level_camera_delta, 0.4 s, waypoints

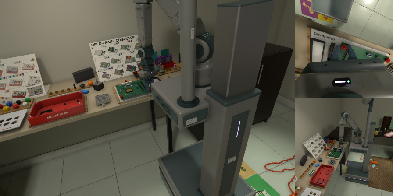R -38 500 931, 0 100 0, -73 0 -68, 25. Base. Camera 544, -6 52 85, 99 11 0

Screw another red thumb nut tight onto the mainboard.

R500501499500401500500
